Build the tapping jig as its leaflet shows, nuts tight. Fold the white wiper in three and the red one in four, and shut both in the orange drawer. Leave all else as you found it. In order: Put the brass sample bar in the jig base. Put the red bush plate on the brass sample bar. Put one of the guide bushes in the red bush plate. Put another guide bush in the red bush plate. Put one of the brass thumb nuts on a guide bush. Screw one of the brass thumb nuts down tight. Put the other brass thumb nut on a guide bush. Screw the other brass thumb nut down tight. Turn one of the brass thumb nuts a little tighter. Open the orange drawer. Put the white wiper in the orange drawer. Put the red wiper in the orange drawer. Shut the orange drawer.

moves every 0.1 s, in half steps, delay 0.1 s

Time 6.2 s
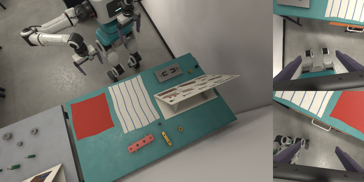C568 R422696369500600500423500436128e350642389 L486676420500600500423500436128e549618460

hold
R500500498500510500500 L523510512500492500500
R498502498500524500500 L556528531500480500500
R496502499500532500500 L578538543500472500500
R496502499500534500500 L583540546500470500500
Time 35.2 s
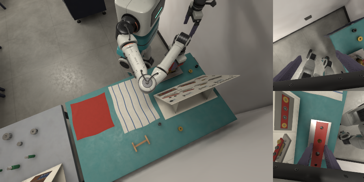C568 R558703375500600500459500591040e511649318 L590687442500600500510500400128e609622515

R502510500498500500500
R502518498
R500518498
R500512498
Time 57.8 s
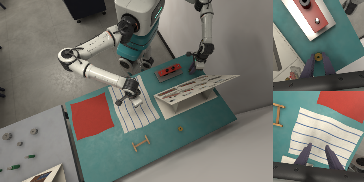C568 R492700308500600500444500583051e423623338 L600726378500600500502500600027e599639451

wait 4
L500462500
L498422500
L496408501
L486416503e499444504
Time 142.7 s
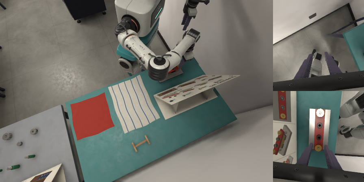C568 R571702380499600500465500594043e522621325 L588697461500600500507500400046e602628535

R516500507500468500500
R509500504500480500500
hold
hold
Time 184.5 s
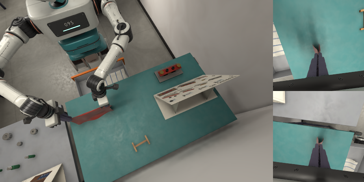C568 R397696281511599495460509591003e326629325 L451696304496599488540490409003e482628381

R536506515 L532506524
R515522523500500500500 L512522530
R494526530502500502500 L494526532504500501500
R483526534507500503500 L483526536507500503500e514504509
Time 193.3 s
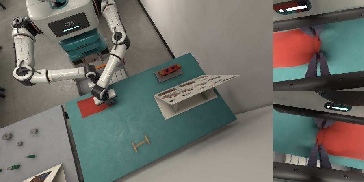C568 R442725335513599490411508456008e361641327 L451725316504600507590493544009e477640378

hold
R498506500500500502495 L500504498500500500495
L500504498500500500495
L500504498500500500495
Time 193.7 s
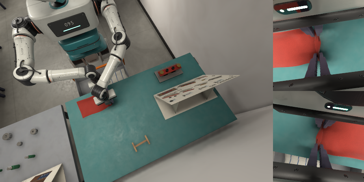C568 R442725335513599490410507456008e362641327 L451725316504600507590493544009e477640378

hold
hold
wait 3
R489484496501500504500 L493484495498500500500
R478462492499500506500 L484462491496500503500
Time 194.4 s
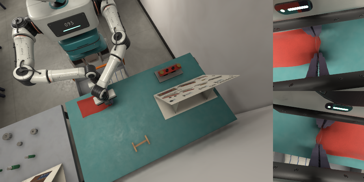C568 R442725335513599490410507456002e362641327 L451726316504600507590493544005e477640378

R478452490499500506500 L479448488497500505500
R478450490497500507500e489460498 L477448488499500506500
R480450490 L479450488499500506500e492474500
R480454492499500504500 L481456490497500505500e496472501
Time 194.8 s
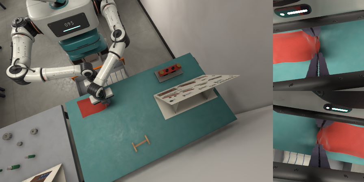C568 R437716333509599488410503456002e359634326 L446716314501600505590497544005e476636378

R487472495499500504500 L489472494
hold
hold
hold
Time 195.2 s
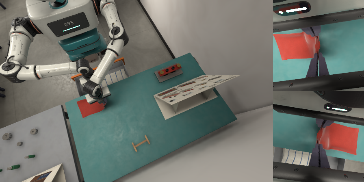C568 R434709332506599487410500456002e357630326 L444710313499600504590500544005e475632378

hold
R489464498 L489464496
R477428497 L476428495
R471416496 L471414496
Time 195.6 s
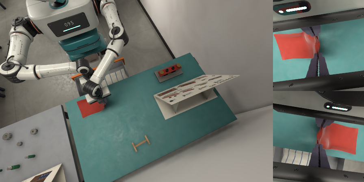C568 R433706331506599487410500456002e356628326 L443707312498600504590500544005e475631378

R471418498 L471418496
R473418496 L474418493
R473418496 L474418495
R473420499 L471418498
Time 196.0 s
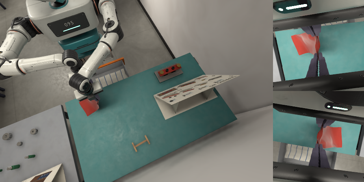C568 R427688331507599487410500456002e348619326 L437688311499600504590500544005e469622377

R473422506 L472422504500500500500
R470434523503500504500 L470434523500500502500
R470450543 L470450543503500504500
R476472560503502505500 L474474561503502505500
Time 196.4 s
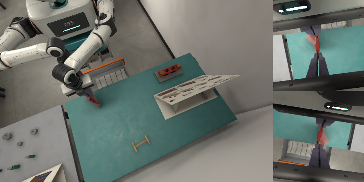C568 R421671333506599488410500456002e343612328 L430671313498600504590500544005e463614378

R478490570504502507500 L478494570505502505500
R481498574505502505500 L481504574505502505500
R481502574505502505500e510482508 L481506574506502507500
R479502576505502505500 L479506574506502507500
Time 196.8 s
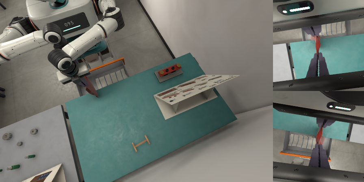C568 R416667347503599490410498457002e343608329 L425668328495600506590502543005e474610383

R481502575505502505500 L479506574505502505500
R481508574505502505500 L481512574507502505500
R480518570506502507500 L482522569507502505500
R485534554505502505500 L485540554505500505500
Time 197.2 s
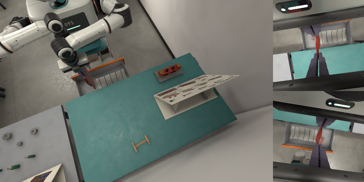C568 R411668364499600492409496458002e347604331 L420669344491599510591504541005e482609387

R488552539e516512497 L488554539e520516506
R492564520e511520494 L492566520
R495568507e510528490 L495570507
R498570500e508532488 L496574501
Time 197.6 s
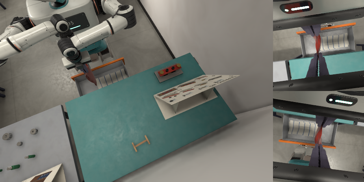C568 R408678373497600494409494459002e351606331 L417680353489599512591505541005e486613388

R498564498 L498568498
R498538500 L498540500
R498512500 L500512500
hold
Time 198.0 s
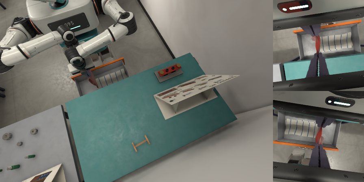C568 R408691373497600494409495459002e353612329 L417693353489599513591505541005e487619386

R500500500
hold
hold
hold
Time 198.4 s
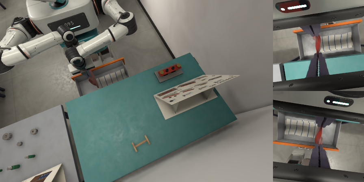C568 R408691373497600494409495459002e353613329 L417693353489599512591505541005e487619386

hold
hold
hold
hold
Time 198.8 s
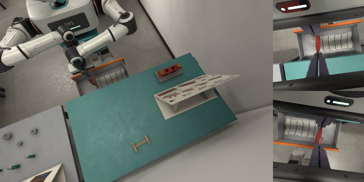C568 R408691373497600494409495459002e353613329 L417693353489599512591505541005e487619386

hold
hold
R509510504 L507506503
R514522507 L513514505
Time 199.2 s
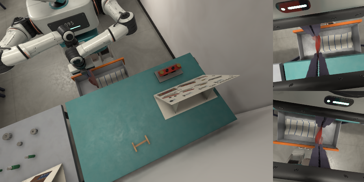C568 R408691373497600494409495459002e353613329 L417693353489599512591505541005e487619386

R505530503500500502500 L507526503498500502500
R491536498 L493534497
R478538492500500502500 L480538490498500502500
R471538488499500504500 L470538486499500504500
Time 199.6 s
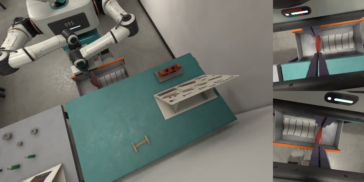C568 R408699373496600494409494459002e356616328 L417700353488599512591506541005e489622386

R469538486497500507500 L466536485497500505500
R466538483497500507500 L466536483495500505500
R462538483497500507500 L463538481495500507500
R459538482497500507500 L461538481496500509500
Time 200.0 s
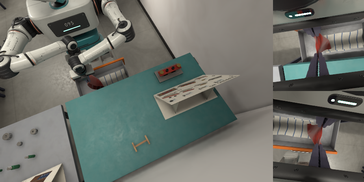C568 R401707369491599492409489459002e353620327 L410708350484598510591510541005e484627382

R459538482497500507500e483508495 L459538482496500509500
R459538482495500507500e487510497 L459538480495500507500
R461538481495500507500 L459538480495500507500
R459538482498500509500 L461538481495500507500
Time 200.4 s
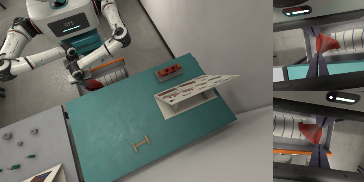C568 R392716365486599490410483459002e349623325 L401717346479597508590516540005e478634379

R459536482498500509500 L461538481496500509500
R460538484495500507500 L461538481496500509500
R461538481495500507500 L461538481495500507500
R464534483497500507500 L464534483495500507500
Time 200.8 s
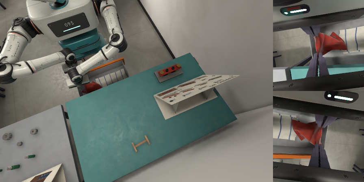C568 R383724361481597487411477460002e345628324 L392725342473596506589523540005e473641377

R478522490499500504500 L477520488
L493506495
hold
hold
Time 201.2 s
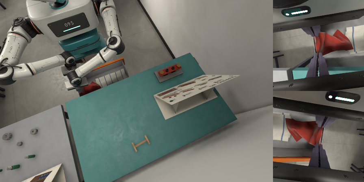C568 R379728360478597486412475460002e343631324 L388729340470595504588526539005e469645376

hold
R502474502502500498500 L502476502501500496500
R505450503505500493500 L507450503502500491500
R505442503504500491500 L507440503504500491500
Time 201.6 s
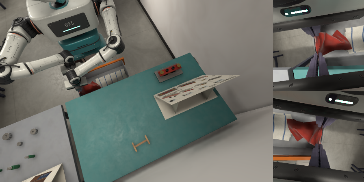C568 R379724360480597487412476460002e342629324 L388725340472596505589524540005e469644376

R507444505504502491500 L509442504506500491500
R514442507505500493500e475460507 L515442505504500491500
R518440508505500493500 L518440508503500493500
R523440512503500493500 L523440512505500493500
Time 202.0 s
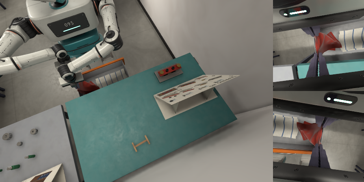C568 R382711361487599490410484459002e334621325 L391712341479597507590516540005e468635375

R525440513503500495500 L527440511505500493500
R527440513505500495500 L527440513505500493500
R529442512505500493500 L529440512503500493500
R534448515503500493500 L536446515503500493500
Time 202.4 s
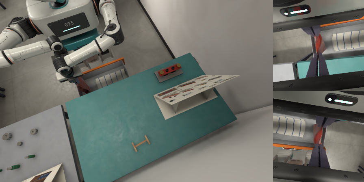C568 R388698364492599492409490459002e333614327 L396699344484598510591511541005e470627377

R541456520503500495500e528470508 L541456520503500493500
R545470521 L547470521503500495500
R550482522502500498500 L550480522
R552490524 L552488524502500498500
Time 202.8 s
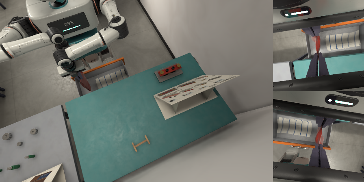C568 R397689368495600494409493459002e339608329 L406690348487599511591507541005e476620380

R552492526 L552492524
R552494524 L552494524
R552496524502500498500 L552494522
R547496521e544494513 L547496521502500498500
